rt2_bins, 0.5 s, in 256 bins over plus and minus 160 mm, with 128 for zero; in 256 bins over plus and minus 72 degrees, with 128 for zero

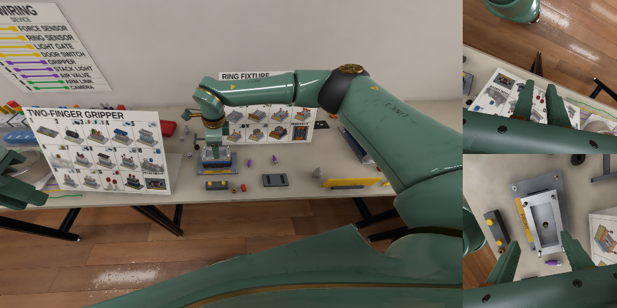R 484 -56 122, 1 0 -100, 97 -23 1, 60. L 306 294 294, 0 0 -100, 1 100 0, 19. Base. Camera 127 -18 551, 59 -15 -80, -25 -97 0

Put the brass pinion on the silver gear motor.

0 47 108 118 128 129 119 169 128 128 128 128 128 128 211 128 128 128
